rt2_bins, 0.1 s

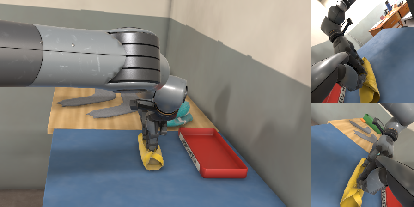R 598 160 52, 1 2 -100, 25 97 2, 0, tips 16 38 124, 24 48 124, 6 47 125, -14 43 56. L 616 242 49, -3 -29 -96, 19 94 -29, 0, tips 19 -48 118, 25 -60 125, 6 -53 122, -14 -42 57. Camera 183 -753 494, 39 87 -30, 92 -38 10

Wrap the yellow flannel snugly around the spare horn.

0 129 128 128 128 128 128 255 128 128 128 128 128 128 128 128 128 128 128 128 129 128 128 127 127 128 255 128 128 128 128 128 128 128 128 128 128 128 128
